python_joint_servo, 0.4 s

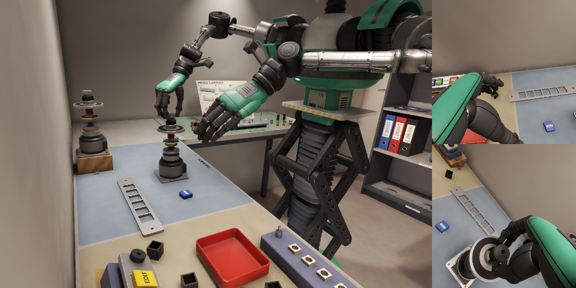R joints 114 50 -129 107 70 -36 47, 522 -166 227, -1 0 -100, 93 37 -1, 35, tips 15 22 125, 24 72 125, 7 72 125, -10 40 66, -22 39 60. L joints 68 62 -77 119 -137 54 -88, 506 135 252, 13 -46 -88, -97 -26 0, 96, tips 15 12 123, 21 -106 124, 4 -106 125, -13 -107 122, -28 -104 102. Torso joints 349. Base. Camera 798 660 408, -46 -83 -31, -88 47 5
right.servo_j([1.991, 0.876, -2.243, 1.862, 1.226, -0.636, 0.819])
right.gripper.move(0.035)
right.move_thumb(0.015, 0.022, 0.125)
right.move_index(0.024, 0.072, 0.125)
right.move_middle(0.007, 0.072, 0.125)
right.move_ring(-0.010, 0.040, 0.066)
right.move_little(-0.022, 0.039, 0.060)
left.servo_j([1.194, 1.088, -1.350, 2.084, -2.388, 0.948, -1.528])
left.gripper.move(0.096)
left.move_thumb(0.015, 0.012, 0.123)
left.move_index(0.021, -0.106, 0.124)
left.move_middle(0.004, -0.106, 0.125)
left.move_ring(-0.013, -0.107, 0.122)
left.move_little(-0.028, -0.104, 0.102)
torso.move(0.349)
base.move(0.000, 0.000, 0.000)

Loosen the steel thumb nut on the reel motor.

right.servo_j([1.858, 0.720, -2.064, 1.866, 0.984, -1.251, 1.749])
right.move_thumb(0.015, 0.023, 0.125)
right.move_index(0.024, 0.071, 0.125)
right.move_middle(0.007, 0.071, 0.125)
right.move_ring(-0.010, 0.040, 0.065)
right.move_little(-0.021, 0.039, 0.060)
left.servo_j([1.196, 1.089, -1.349, 2.084, -2.386, 0.948, -1.529])
torso.move(0.348)
